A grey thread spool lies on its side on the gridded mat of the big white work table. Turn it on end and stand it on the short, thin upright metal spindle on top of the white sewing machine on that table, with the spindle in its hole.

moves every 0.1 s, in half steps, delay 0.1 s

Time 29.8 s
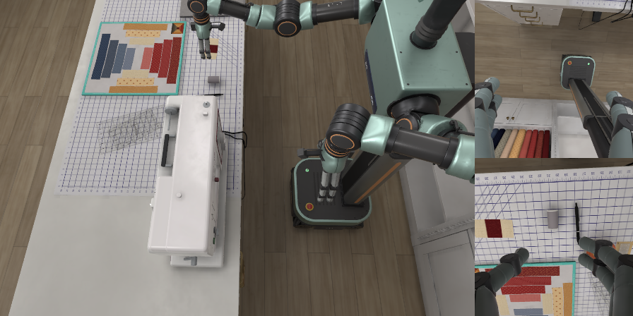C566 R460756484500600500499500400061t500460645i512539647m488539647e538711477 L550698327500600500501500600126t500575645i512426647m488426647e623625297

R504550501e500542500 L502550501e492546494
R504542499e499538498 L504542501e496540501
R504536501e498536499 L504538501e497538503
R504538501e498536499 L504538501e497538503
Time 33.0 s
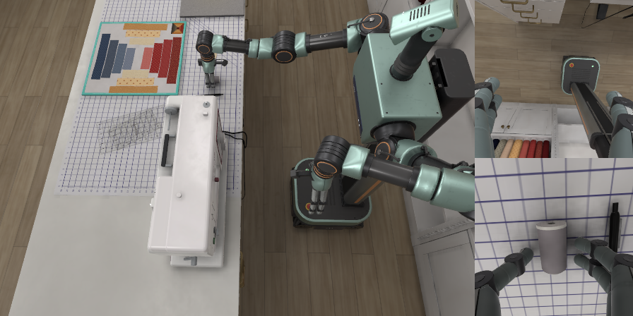C566 R459806485500600500499500400050t500466645i512533647m488533647e538746476 L550730327500600500501500600126t500575645i512426647m488426647e624658297

hold
hold
hold
R506498498
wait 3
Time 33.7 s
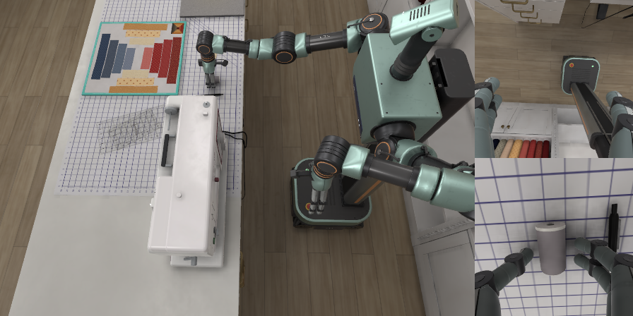C566 R459806484500600500499500400050t500466645i512533647m488533647e539747476 L550730327500600500501500600126t500575645i512426647m488426647e623658297

Rt500505500i500495500m500495500
hold
Rt500505500i500495500m500495500
Rt500505500i500495500m500495500
Rt500505500i500495500m500495500
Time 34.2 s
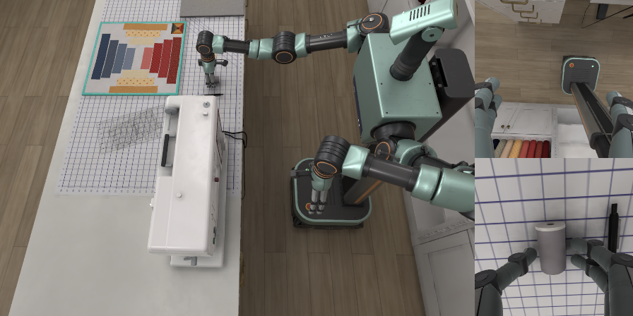C566 R459806484500600500499500400041t500471646i512528647m488528647e539747476 L550730327500600500501500600126t500575645i512426647m488426647e623658297

Rt500505500i500495500m500495500
Rt500505500i500495500m500495500
Rt500505500i500495500m500495500
Rt500501500i500499500m500499500
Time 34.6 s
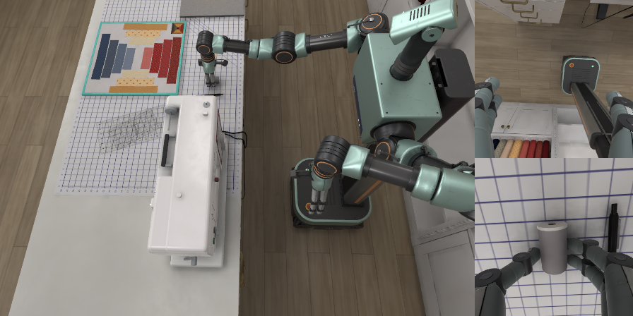C566 R459806484500600500499500400030t500476646i512523647m488523647e539747476 L550730327500600500501500600126t500575645i512426647m488426647e623658297

Rt500507497i500494498m500494498
Rt500515494i500489496m500489496
Rt500520492i500485495m500485495
R504492501
R504482501i500485495m500485495
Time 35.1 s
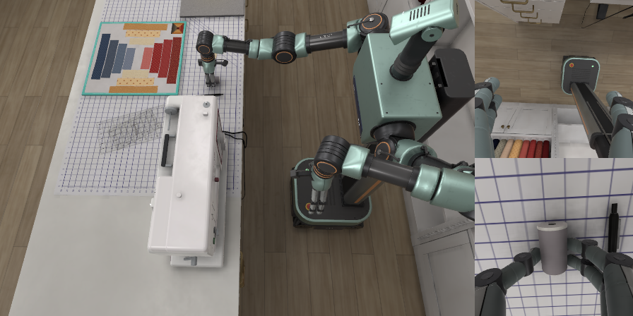C566 R459806484500600500499500400027t500478645i512522646m488522646e539747476 L550730327500600500501500600126t500575645i512426647m488426647e623658297

R504468501
R504452501
R502446501
R502446501
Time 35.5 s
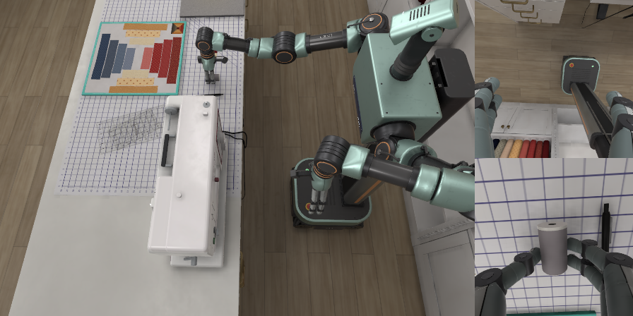C566 R459799485500600500499500400027t500478645i512522646m488522646e538746477 L550730327500600500501500600126t500575645i512426647m488426647e623658297

R504458501
R504480501500498500500
hold
R502500501500500500500
